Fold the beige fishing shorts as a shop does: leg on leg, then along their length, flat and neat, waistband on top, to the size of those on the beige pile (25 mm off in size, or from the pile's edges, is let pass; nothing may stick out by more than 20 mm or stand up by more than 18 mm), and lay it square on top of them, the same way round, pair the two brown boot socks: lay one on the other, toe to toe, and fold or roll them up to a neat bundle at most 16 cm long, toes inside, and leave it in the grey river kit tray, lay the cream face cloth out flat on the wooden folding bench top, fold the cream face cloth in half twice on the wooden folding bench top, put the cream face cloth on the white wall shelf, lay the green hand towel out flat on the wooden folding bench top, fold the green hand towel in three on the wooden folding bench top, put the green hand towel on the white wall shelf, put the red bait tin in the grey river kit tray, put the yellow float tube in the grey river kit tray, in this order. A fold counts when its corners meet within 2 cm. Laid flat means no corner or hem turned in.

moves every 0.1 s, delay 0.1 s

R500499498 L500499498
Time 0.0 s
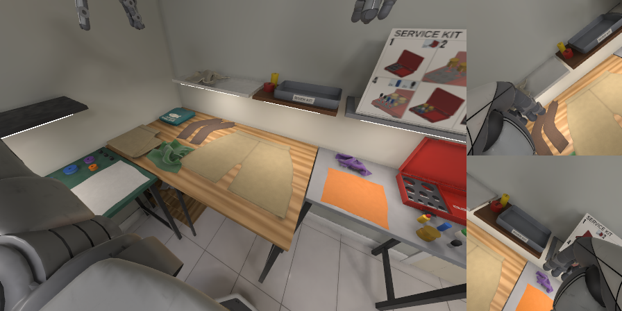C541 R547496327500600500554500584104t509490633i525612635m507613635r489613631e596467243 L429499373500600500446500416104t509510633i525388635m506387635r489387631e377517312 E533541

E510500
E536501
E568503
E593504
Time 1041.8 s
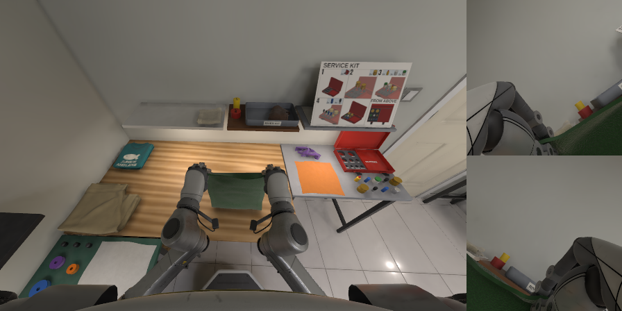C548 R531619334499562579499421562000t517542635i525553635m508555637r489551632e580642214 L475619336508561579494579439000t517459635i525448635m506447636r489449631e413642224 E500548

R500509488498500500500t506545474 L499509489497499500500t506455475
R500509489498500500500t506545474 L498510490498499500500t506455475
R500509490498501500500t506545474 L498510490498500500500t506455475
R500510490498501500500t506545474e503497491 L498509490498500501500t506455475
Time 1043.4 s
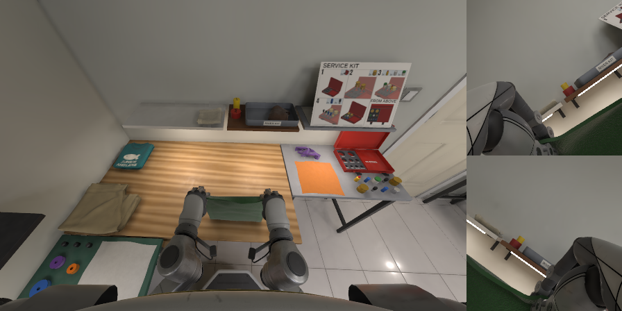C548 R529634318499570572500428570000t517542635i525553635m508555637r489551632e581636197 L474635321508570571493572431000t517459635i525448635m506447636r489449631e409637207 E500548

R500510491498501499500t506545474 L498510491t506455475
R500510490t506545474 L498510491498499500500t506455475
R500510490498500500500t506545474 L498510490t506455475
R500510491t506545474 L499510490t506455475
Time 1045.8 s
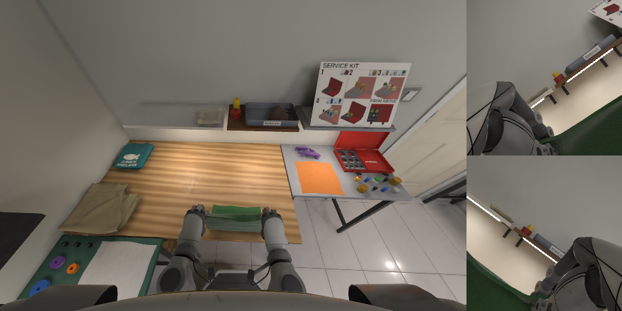C548 R529647307499574567499433574000t517542635i525553635m508555637r489551632e584630186 L473647309507574567493567426000t517459635i525448635m506447636r489449631e406631195 E500548

Rt506544474 Lt506455475
R501501501t506544474 L500501501t506455475
R501502503t506544474 L500502503t506455475
R501502507t506544474 L500502507t506455475
R502503510499500500500t506544474 L500503511499500501500t506455475
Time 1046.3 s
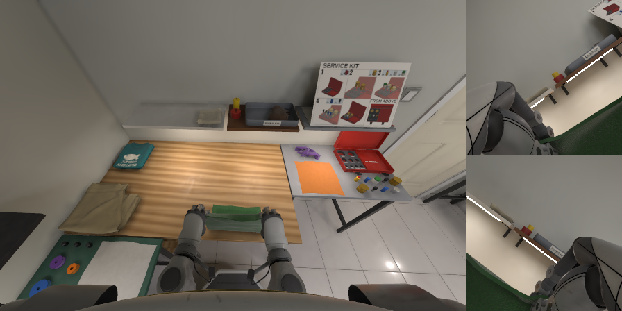C548 R529647308499574567499433574000t517542635i525553635m508555637r489551632e583631188 L473647310507574567493567426000t517459635i525448635m506447636r489449631e407632197 E500548

R502503512t506544474 L500504513t506455475
R502504513499501500500t506544474 L500504513499499500500t506455475
R502505513499501500500t506544474 L500505513498499500500t506455475
R502506512498500500500t506544474 L500506512t506455475
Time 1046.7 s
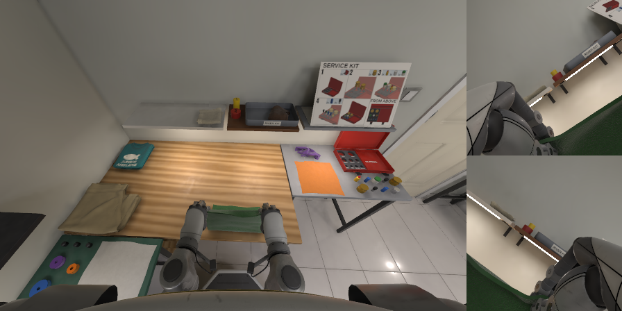C548 R529648312499575566500434575000t517542635i525553635m508555637r489551632e582634192 L473649315507575566493566425000t517459635i525448635m506447636r489449631e409635201 E500548

R502507511t506544474 L500507511498500501500t506455475
R502508511498501500500t506544474 L500508511t506455475
R502509511498501499500t506544474 L500508511498500500500t506455475
R502510510498500499500t506544474 L500510510t506455475e500505512
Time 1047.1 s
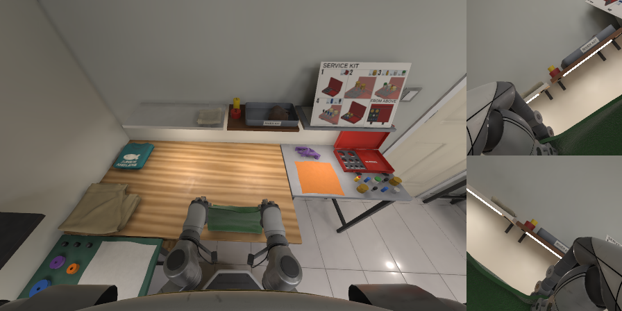C548 R529651317499576564500436576000t517542635i525553635m508555637r489551632e581635195 L473651320506576564492565424000t517459635i525448635m506447636r489449631e410636204 E500548

R502510510498500500500t506544474 L500510510498499500500t506455475e500504512
R502510510498501500500t506544474 L500510510498499501500t506455475
R502510509498501500500t506544474 L500510509498500501500t506455475
R502511509498500499500t506544474 L500510509498500501500t506455475
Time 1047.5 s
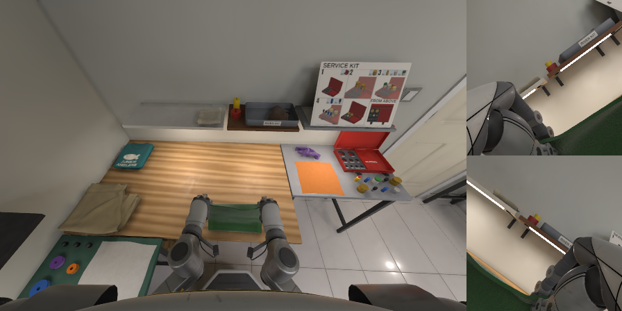C548 R530655321499578562500438578000t517542635i525553635m508555637r489551632e581637199 L474655324506578562493562422000t517459635i525448635m506447636r489449631e410638209 E500548

R502510509498500499500t506544474 L500510509498500500500t506455475
R502510509t506544474 L500511509498500500500t506455475
R502510509498501500500t506544474 L500511509498500500500t506455475
R501511508t506544474 L500511509498499501500t506455475
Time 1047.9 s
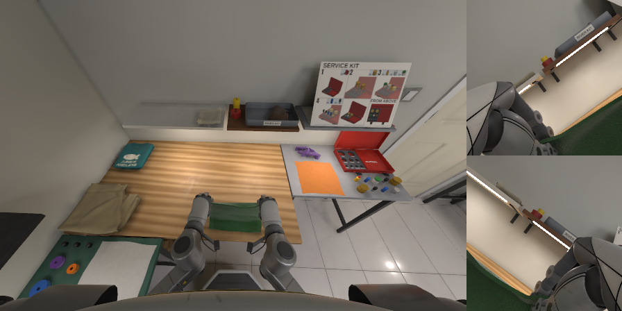C548 R530659325500580560499440580000t517542634i525553635m508555637r489551632e580639203 L474660328506580560492560421000t517459635i525448635m506447636r489449631e411639213 E500548

R501511508498500500500t506544474e502503511 L500510509498499501500t506455475
R502511508498500500500t506544474e503503512 L500510509498500501500t506455475
R502511508498500500500t506544474 L500511508498500500500t506455475
R502511508498501500500t506544474 L500511508498500500500t506456474
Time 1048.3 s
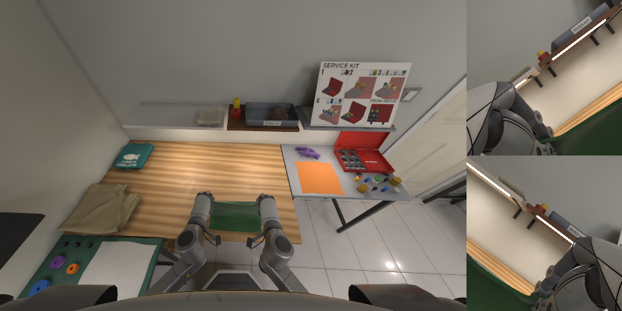C548 R530664329499581558499442581000t517542634i525553635m508555637r489551632e580640207 L474664332506581558492558419000t517459635i525448635m506447636r489449631e412640217 E500548

R501510508498501500500t506544474 L500510508498500500500t506456474
R501510508498500500500t506544474 L500511508498500501500t506456475
R502511508498500499500t506544474 L500511508498500501500t506456475
R502511507498500499500t506544474 L500511508t506456475
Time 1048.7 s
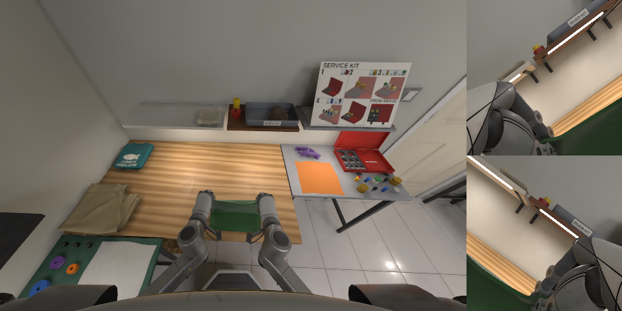C548 R531668332499583556500444583000t517542634i525553635m508555637r489551632e580641211 L475669335506583556492556417000t517459635i525448635m506447636r489449631e414641220 E500548

R501511508498500500500t506544474 L500510508498499500500t506456474e500502511
R501511508498500500500t506544474 L500511508t506456474
R502511508498501500500t506544474 L500511508498500500500t506456475
R502511507498501500500t506544474 L500511507498500501500t506456475
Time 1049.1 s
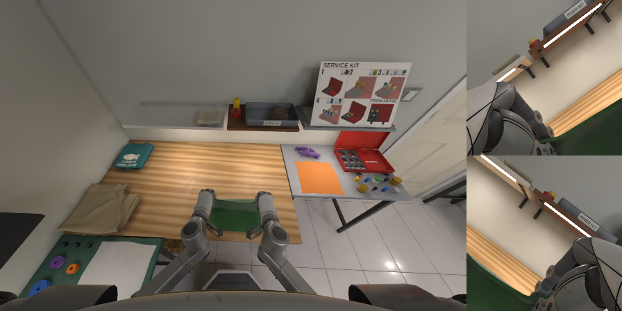C548 R531673336499584554499446584000t517542634i525553635m508555637r489551632e579642215 L475673339505584554492554416000t517458635i525448635m506447636r489449631e414642224 E500548

R502511507498500500500t506544474 L499510507498500501500t506456475
R502511507498500500500t506544474 L499511508498500500500t506456474
R502510507498500499500t506544474 L500510508498500500500t506456474
R501508506t506544474 L500508506t506456475
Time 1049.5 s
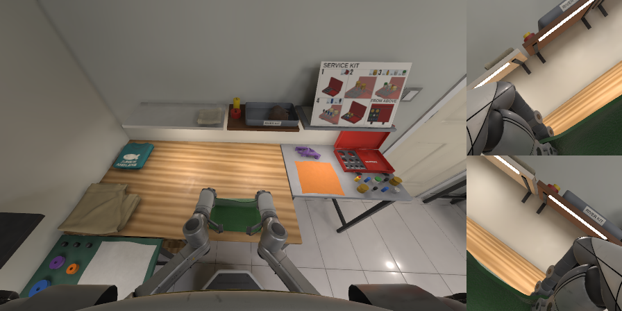C548 R531678340499586551499449586000t517542634i525553635m508555637r489551632e578643219 L475678343506586551491551415000t517458635i525448635m506447636r489449631e416643229 E500548

R501506504499501500500t506544474 L499506503t506456475
Rt506544474 Lt506456475
Rt506544474 Lt506456474
Rt506544474 L499500499t506456474
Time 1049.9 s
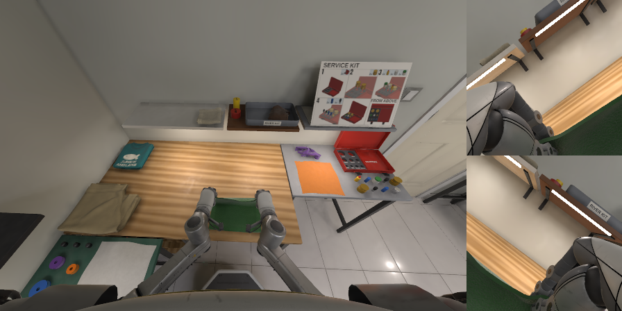C548 R531680341499586550500450586000t517542634i525553635m508555637r489551632e578644220 L475680344505586550491551414000t517458635i525448635m506447636r489449631e416643229 E500548

Rt506544474 Lt506456475
Rt506544474 Lt506456475
Rt506544474 Lt506456475
Rt506544474 Lt506456474
Rt506544474 Lt506456474
Rt506544474 Lt506456474
Rt506544474 Lt506456475
R500497497t506544474e505499501 L499497497t506456475
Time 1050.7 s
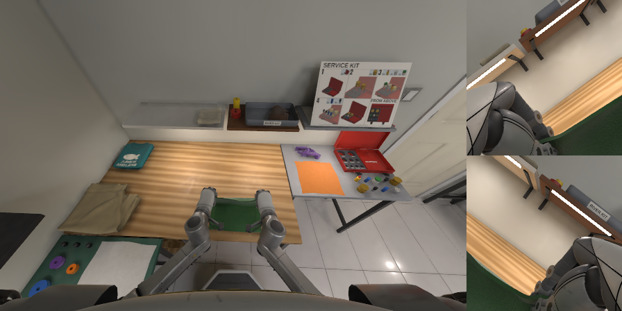C548 R531680341499586550500450586000t517542634i525553635m508555637r489551632e578644220 L475680344506586550491551414000t517458635i525448635m506447636r489449631e416643230 E500548

R500494494t506544474e505498498 L499493494t506456475
R500490491501500500500t506544474 L499490491501499500500t506456474
R500488488502500500500t506544474 L498488489t506456474
R500486487t506544474 L498486488502500500500t506456475
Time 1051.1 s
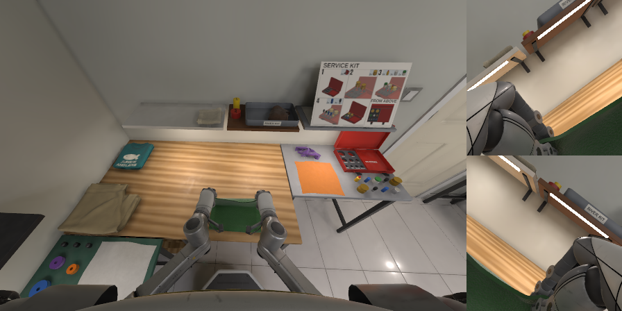C548 R531676338499586552500448586000t517542634i525553635m508555637r489551632e579643217 L475677341505586551492551415000t517458635i525448635m506447636r489449631e415643226 E500548

R500486488502500499500t506544474 L498486488t506456475e493498492
R500487489502500499500t506544474 L499486488502500500500t506456474e494498492
R500486489t506544474 L499486488502500500500t506456474
R500486488502500500500t506544474 L499486488502500500500t506456475
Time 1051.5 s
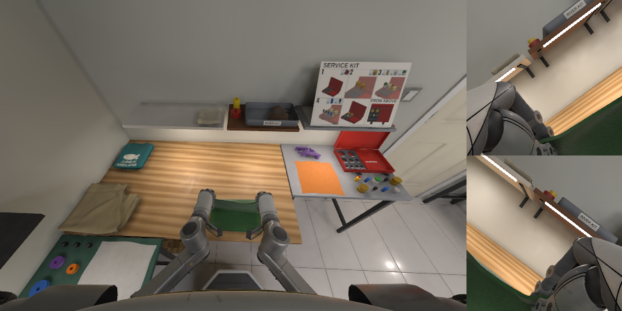C548 R531670334499585553499447585000t517542634i525553635m508555637r489551632e580642213 L475671337506584553492554416000t517458635i525448635m506447636r489449631e413642222 E500548

R500487487t506544474 L499487488t506456475
R500486488502501500500t506544474 L499486488502500500500t506456475
R500486488t506544474 L498486488t506456474
R500487488502500500500t506544474e504496491 L498486488502500500500t506456474
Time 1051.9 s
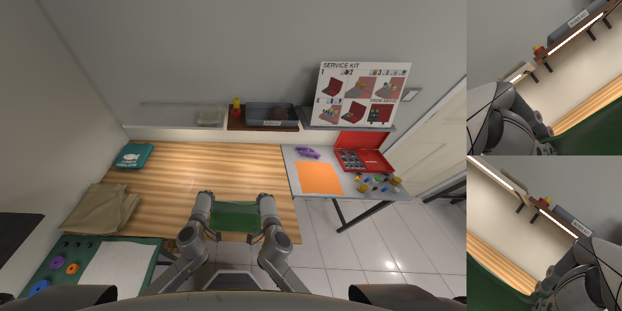C548 R530665330499583555500445583000t517542634i525553635m508555637r489551632e580641209 L475666333506583555492555417000t517458635i525448635m506447636r489449631e412641219 E500548

R500486488t506544474 L498486488t506456475
R500486488502500500500t506544474 L499487488502500500500t506456475
R500487488t506544474 L499487487t506456475
R500487487t506544474 L498487487502499500500t506456475e496497491
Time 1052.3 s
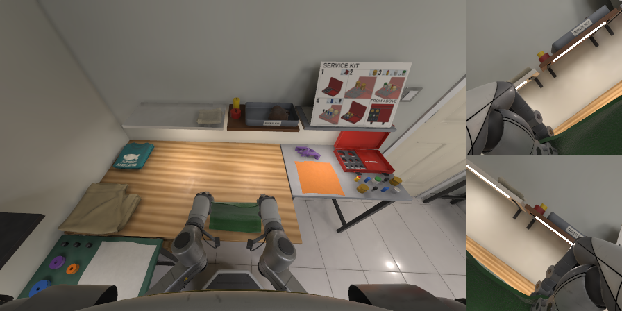C548 R530659325499582557500443582000t517542634i525553635m508555637r489551632e581639205 L474660328506582557492557418000t517458635i525448635m506447636r489449631e411640214 E500548

R500488487502500499500t506544474 L498487487t506456475e495496491
R499488487t506544474 L499488487501500500500t506456475
R499488487t506544474 L499489486501500501500t506456475
R500489486501500500500t506544474 L498489486502500501500t506456475
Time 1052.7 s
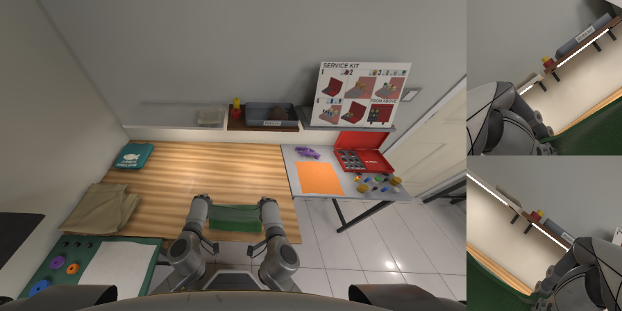C548 R530654320500581559499441581000t517542634i525553635m508555637r489551632e581638200 L474655323506581558492559419000t517458635i525448635m506447636r489449631e410638210 E500548

R500489486t506544474 L498489486t506456475
R500489485501501500500t506544474 L499489485501500500500t506456475
R500489485502501500500t506544474e502494488 L499490485501500500500t506456475
R499490485t506544474 L499490485t506456475
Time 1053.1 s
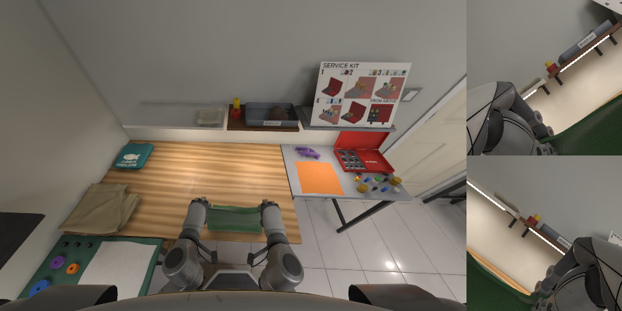C548 R529649314500580560500440580000t517542634i525553635m508555637r489551632e581635195 L473650317506580560492560421000t517458635i525448635m506447636r489449631e409636205 E500548

R499490486501500500500t506544474 L498490486501500500500t506456475
R500493488t506544474 L498492488t506456475
R500495491t506544474 L499495491501500500500t506456475
Rt506544474 Lt506456475
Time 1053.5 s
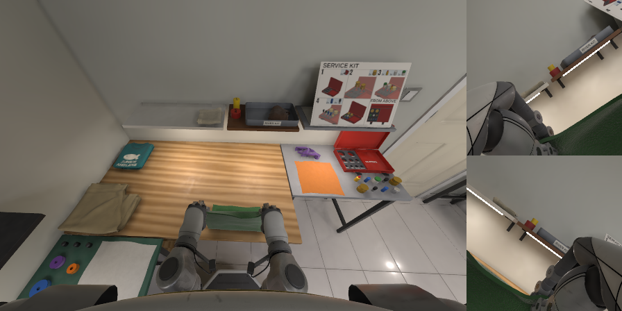C548 R529645309499579561500439579000t517542634i525553635m508555637r489551632e581632189 L473646311506579561492561421000t517458635i525448635m506447636r489449631e408634199 E500548

Rt506544474 Lt506456475
Rt506544474 Lt506456475
Rt506544474 Lt506456475
Rt506544474 Lt506456475
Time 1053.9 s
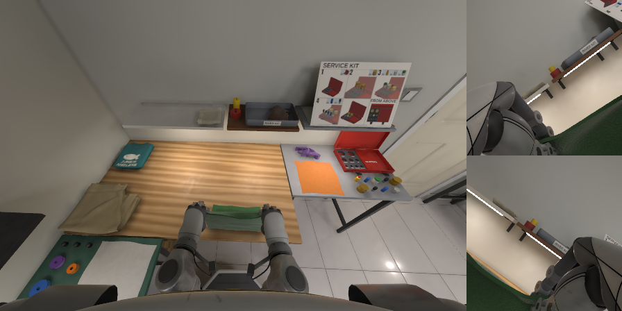C548 R529645308499579561500439579000t517542634i525553635m508555637r489551632e581632189 L473646311506579561492562422000t517458635i525448635m506447636r489449631e408633198 E500548

R501500499t506544474 Lt506456475
Rt506544474 Lt506456475
Rt506544474 Lt506456475
Rt506544474 Lt506456475
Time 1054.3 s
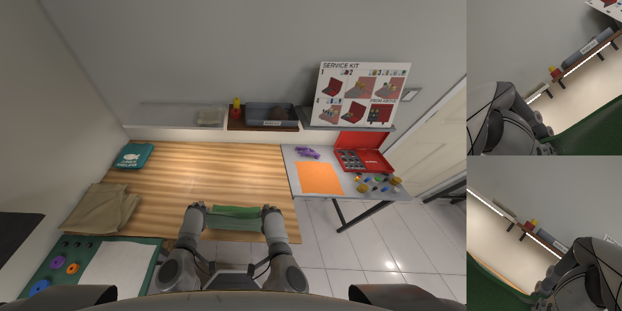C548 R529645308499579561500439579000t517542634i525553635m508555637r489551632e581632189 L473646311506579561492562422000t517458635i525448635m506447636r489449631e408633198 E500548

R501501503t506544474 L500501503t506456475
R501502507t506544474 L500501507t506456475
R501503512t506544474 L501503511499500500500t506456475
R502504515499500499500t506544474 L501504514t506456475e499506517
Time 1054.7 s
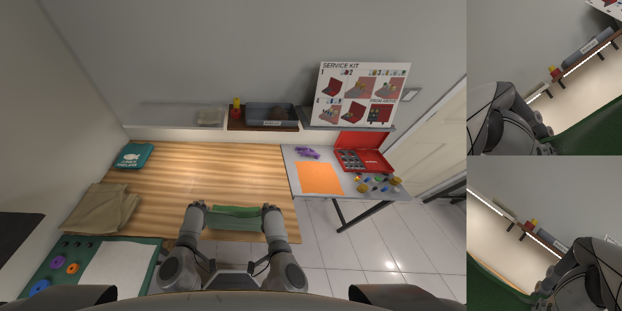C548 R529646311499579561500439579000t517542634i525553635m508555637r489551632e581633191 L473646314506579561492561421000t517458635i525448635m506447636r489449631e409635201 E500548

R502505516t506544474 L501505516499500500500t506456475
R502506515499500500500t506544474 L501506516498500500500t506456475
R502507514498500500500t506544474 L500508514t506456475
R502509512t506544474 L501508513499500501500t506456475
